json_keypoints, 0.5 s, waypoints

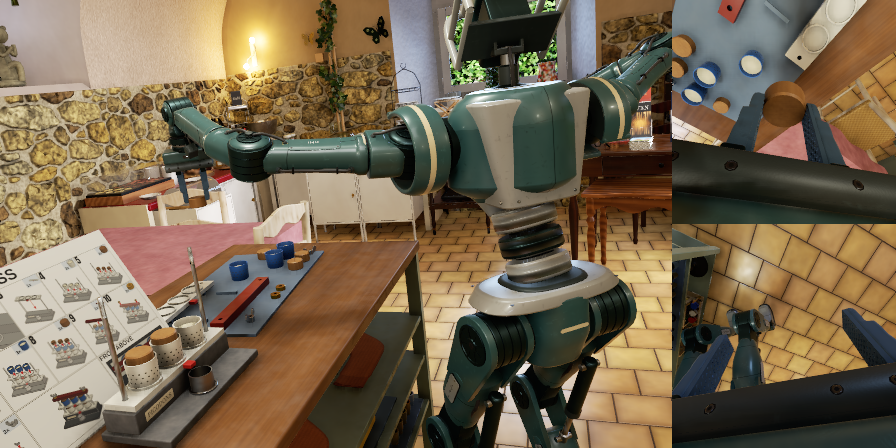R 350 -329 982, 0 0 -100, 0 -100 0, 110. L 410 641 1118, 14 -1 -99, 13 99 0, 39. Base. Camera -973 672 1341, 94 -25 -25, -29 -95 -13
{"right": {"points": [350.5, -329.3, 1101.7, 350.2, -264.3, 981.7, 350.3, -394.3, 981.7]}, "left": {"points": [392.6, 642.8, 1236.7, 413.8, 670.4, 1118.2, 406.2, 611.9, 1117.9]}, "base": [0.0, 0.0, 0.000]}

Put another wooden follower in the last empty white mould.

{"right": {"points": [349.4, -329.6, 1102.0, 349.3, -264.5, 982.0, 349.4, -394.5, 982.0]}, "left": {"points": [391.5, 642.6, 1237.5, 412.5, 667.2, 1118.9, 405.7, 614.6, 1118.6]}, "base": [-65.0, 14.7, 0.281]}
